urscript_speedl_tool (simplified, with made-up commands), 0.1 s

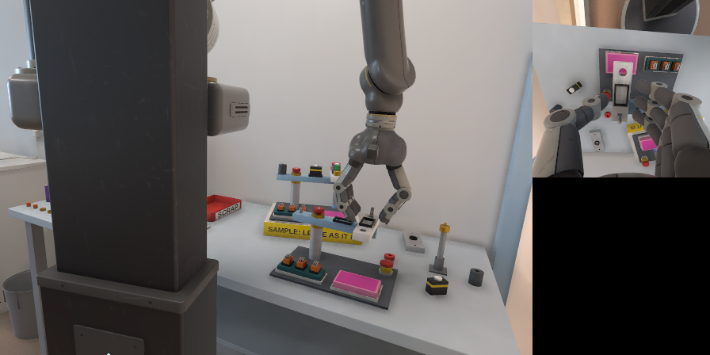R 231 212 684, -2 100 1, -89 -2 45, 43, tips 0 -34 175, 30 33 178, 0 32 178, -30 33 178. Base. Camera 385, 1 21 98, 100 -4 0

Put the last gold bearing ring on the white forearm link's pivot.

speedl(in_tool([0.000, 0.006, -0.008, -0.06, 0.01, 0.00]), a=5)
rq_move(180)
set_thumb([0.000, 0.000, 0.000])
set_index([0.000, 0.000, 0.000])
set_middle([0.000, 0.000, 0.000])
set_ring([0.000, 0.000, 0.000])
set_base([0.000, 0.000, 0.00])
